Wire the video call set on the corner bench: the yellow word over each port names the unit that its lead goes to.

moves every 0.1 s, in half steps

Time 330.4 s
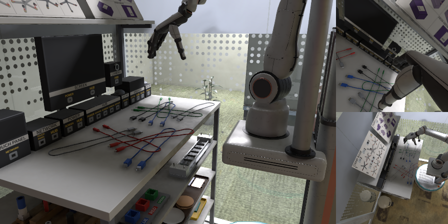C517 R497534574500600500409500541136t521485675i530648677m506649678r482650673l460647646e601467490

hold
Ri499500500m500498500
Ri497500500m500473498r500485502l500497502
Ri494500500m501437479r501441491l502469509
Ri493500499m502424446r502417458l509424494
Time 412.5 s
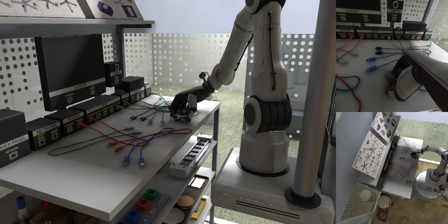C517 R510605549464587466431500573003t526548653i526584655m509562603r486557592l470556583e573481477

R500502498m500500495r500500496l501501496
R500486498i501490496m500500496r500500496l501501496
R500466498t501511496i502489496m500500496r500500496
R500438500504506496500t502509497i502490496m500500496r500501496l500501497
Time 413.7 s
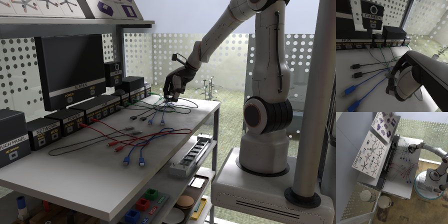C517 R500588570473595486460502591003t525549654i525583656m509564589r486559580l469559572e572480468

R472498552506524494500
R470500552506524496500
R470502554504524496500
R468502560502528498500
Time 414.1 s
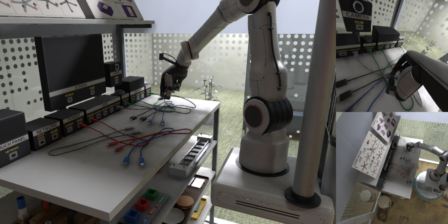C517 R493588583475597493478501598003t525549654i525583656m509564589r486561579l469559572e566481476

R465500567502532500500
R461502575502534504500
R461502577503534508500
R461504579503536512500
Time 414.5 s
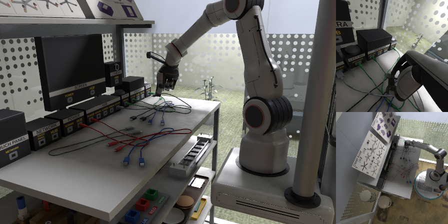C517 R484588599471596500502501600003t525549654i525583656m509564589r486561579l469559572e558486487

R459502581503534516500
R459504581505532518500
R458506583507534518500
R457524575507532518500
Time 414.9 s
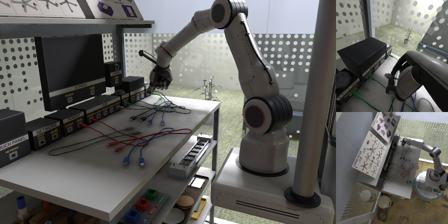C517 R474588618461591510526501596003t525549654i525583656m509564589r486561579l469559572e549493498

R460548557507526518500
R468560534507520514500
R479554515507512508500
R490534507504506504500
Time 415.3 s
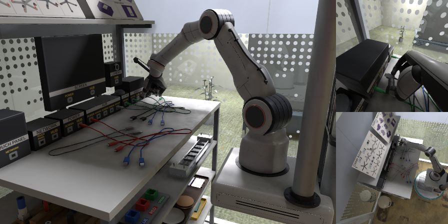C517 R466598627454587519540500592003t525549654i525583656m509564589r486561579l469559572e541502506

R498518500
Rt502511496i502489494
Rt501507498i502492497
Rt500506498i501494497
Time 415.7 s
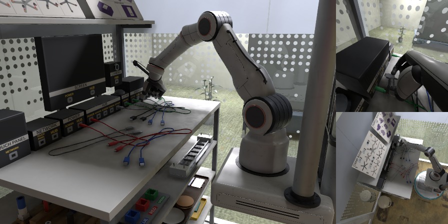C517 R466600627454586521541500591003t525549654i525583656m509564589r486561579l469559572e540503507

hold
hold
R504498498
hold
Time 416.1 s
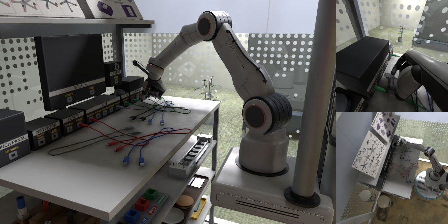C517 R466601627454586520541500591003t524549654i525584657m509564589r486561579l469559572e540503507

Rt501507497i501492496
Rt501506498i501493497
hold
R502498500500498500500
R500496502498492498500
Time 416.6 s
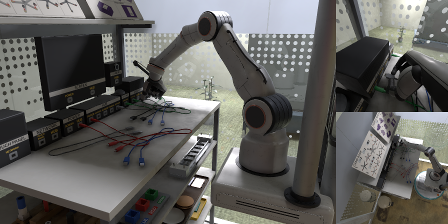C517 R466601627454586520541500591003t524549654i525583657m509564589r486561579l469559572e540503507

R496496504496484498500
R496494506494480496500
R497494508494482496500t501507497
R494492506496488498500t501508497i502491496
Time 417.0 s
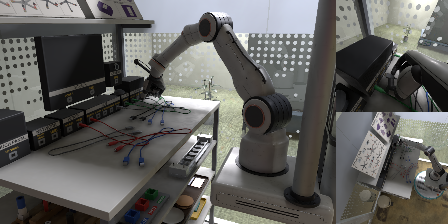C517 R465600628454588511529503596003t524549654i525583657m509564589r486561579l469559572e541504509

R494496502t501507497i501493497
R492496503t501506498
R488498503
R492498503
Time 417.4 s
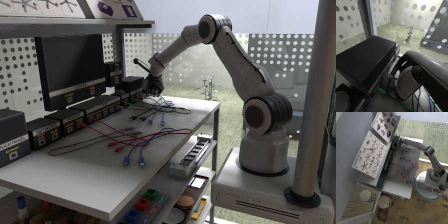C517 R463600630454589509527504596003t524549654i525583657m509564589r486561579l469559572e541505510

hold
Rt502508497i501492496
Rt503509496i502490495
Rt503513495i503487494m500500501
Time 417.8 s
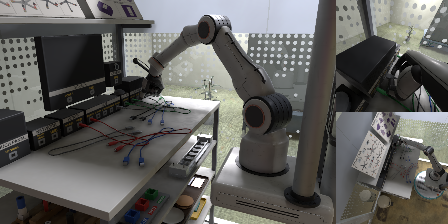C517 R463600630454588509527504596003t523549654i525583657m509564589r486561579l469559572e540506511

R494498496500504502500t504521490i504479488m500500502r500500501l501499501
R492498497500506500500t505528485i505473483m500500501
R490496497502508500500
R488496495502506500500i502472482m500500499r499501499l500501500
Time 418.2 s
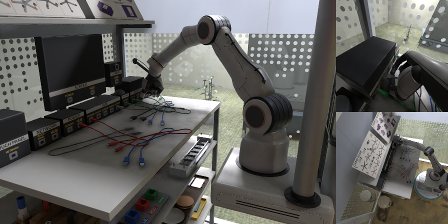C517 R463600630454588511530504595001t522551653i529584657m509564590r486560580l469559573e540506510

R490498495500506500500t508526486
R490500497500504500500
R490502497
R490500497502502500500
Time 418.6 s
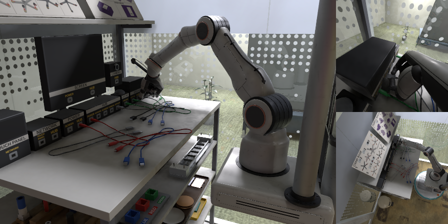C517 R462600630454588513534504594001t522551653i525584658m509564589r485561580l469560573e539506510

hold
hold
hold
R496498496t504514494i503484492
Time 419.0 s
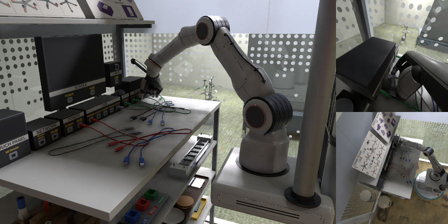C517 R462600630455588514535504594001t522551653i525584658m509564589r485561580l469560573e539506510

R500500496t500499500i500499500
R502500496i500501500
R502500496t500498500i500502500
R508498493t500498500i500502500
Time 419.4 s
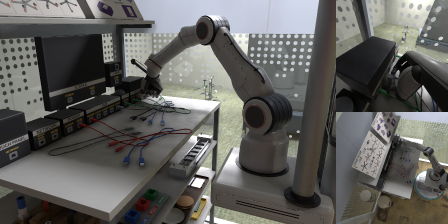C517 R462600630455588514535503594005t522549653i525586658m509564589r485561580l469560573e539506510

R517498491500502500500t500497500i500502500
R523500490498516500500t500497500i499503500
R523506488496530500500t500499500
R515506489496532502500t501499500i500501499m500498506r500500504l500500503
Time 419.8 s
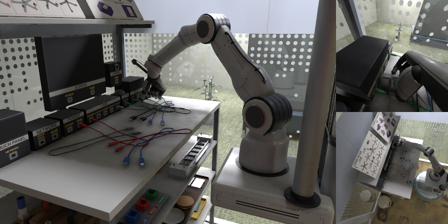C517 R466601628456588517545505589009t522547653i524589658m509564589r485561580l469560573e539505508

R512504493496526502500t502499501m500497510r501497508l501497507
R508502495498516500500t502498501m500498511r500498505l501498504
Rt503498501m500500509r500496506l501497506
Rm500500503r500497505l501498505
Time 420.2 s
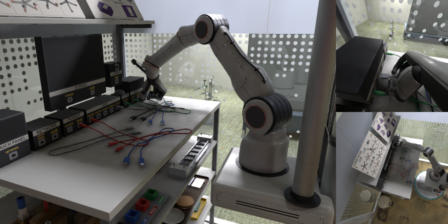C517 R468602628457588522556507583009t524545654i525589657m509561603r486557588l469556580e538505508

Rt502499501m500500503l501499505
R500498498m500501502r500500503
Rr500501502l501500502
Ri500499499r500501502
R498498498
Rm499500501
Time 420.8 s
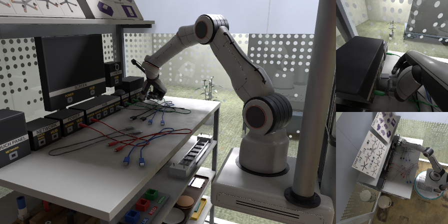C517 R467602628457588521556507583009t525545655i525589656m509562605r486557593l470555585e537505508

hold
Rm500500501
hold
Rt500505500i501495501
R498502498
R498502500i500495500
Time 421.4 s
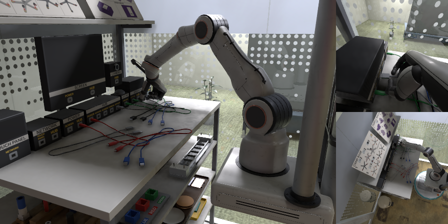C517 R467602628457588521556507583004t525548655i526585657m509562606r486557594l470555585e537505508

Rt499503500i500494500
Ri500494500
Rt500503500i501494500
Rt500502499i501496498
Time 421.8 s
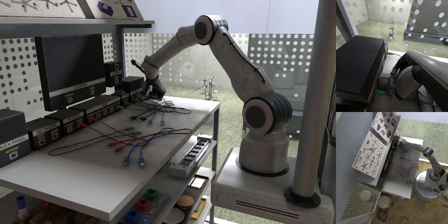C517 R467602628457588521556507583000t524550656i526580658m509562606r486557594l470555585e537506508

Rt501509495i502490494m500500496r500501497l500501497
R500496496t502515492i503485491m500499495r500500496l501500496
R496494494t502517491i503484491r500500496l501501496
R494494494t502517492m500500495r500500496l501501496
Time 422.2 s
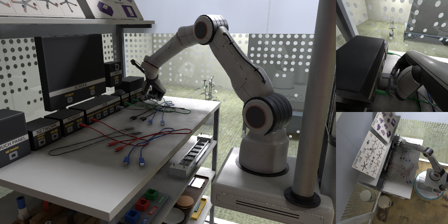C517 R467602627457588521556507583000t524551655i527578656m509561601r486557590l470556581e537506508

R492496497m500500495r500500496l501501496
R490498499r500501496
R488498501m500500496r500501496l500501497
R486498501m500500496r500501496l500501497
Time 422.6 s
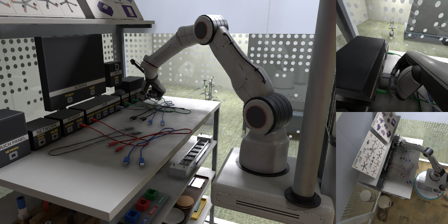C517 R466602627457588521556507583000t523552655i526578656m509561596r486558585l470557577e537506508

R482498503
R480498503m500501496r499501497l500501497
R478498502
R476498504
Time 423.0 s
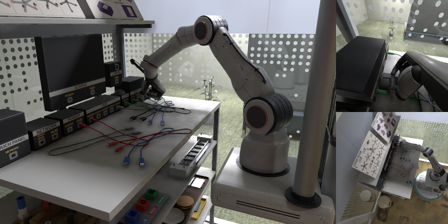C517 R466601627457588521556508582000t521552654i526578656m509562590r486558581l469559573e536506508

R474498504m500502498r500502499
R472498504
hold
Rr499502499
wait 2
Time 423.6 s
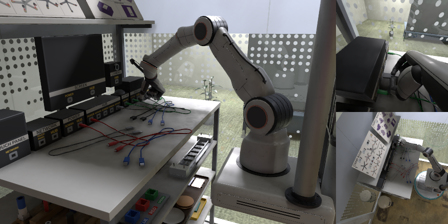C517 R465601628457588521557508582000t521553654i526579656m509564589r485561579l469559573e536507508

R478500502t506521489i504479488m500500501
R480500499t507522488i505477487
R480500497
hold
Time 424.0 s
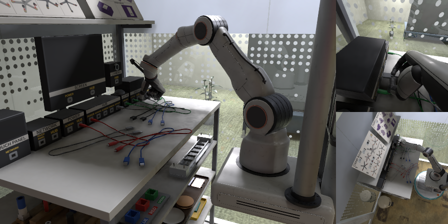C517 R465601627456588521556508582000t521553654i526579656m509564589r485561579l469559573e536506508

R478500498
hold
R476500498
R474500500
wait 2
R488500497t506519489i504480488m500499501r500500501
R498500494t505509495i502491495m500501504r500499502l501498505
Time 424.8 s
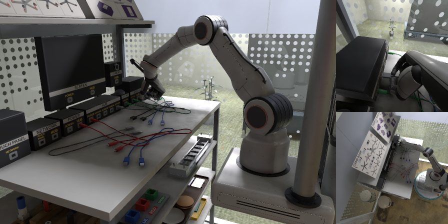C517 R465601627456587521556508582000t522553654i526579656m509564590r485561580l469559573e537506508

R500500496t503496499i500505499m500496510r500498507l501497510
Rt501492501i498510501m499500511r500498508l500499507
R500500498t502490501i498510502m499499505l500499503
R504502498t501490502i498508502m500500503r500500503l501500502
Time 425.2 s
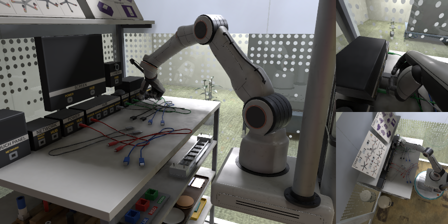C517 R465601627457588521555508583006t524548654i525588656m509563600r486559588l469557581e537505508

R506502498t500493500i499502500m500500503r500500503l501500502
R508498497i500499499r500500503l501500502
R506500498m500500503r500500503l500500502
R506500498i500498500r500499502l501499502
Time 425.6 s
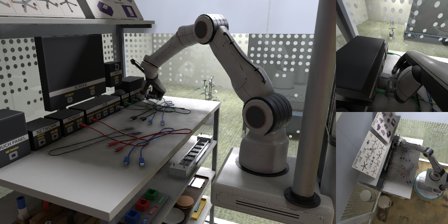C517 R466601627457588521556507583014t525541654i525590656m509562603r486559592l469556583e537505507

Rt499501500i500499500m500500502r500499502
Rt499502501
R500498500500500500500t499503501r500499501
hold
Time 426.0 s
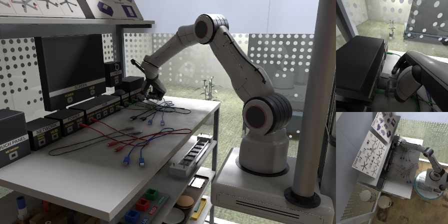C517 R467601627457588521556507583012t525542655i525589657m509562605r486557593l470555585e537505507

Rt499503500
R502500498t499503499i500497500
R500502498t500506499i501495500
R496504498i501495500
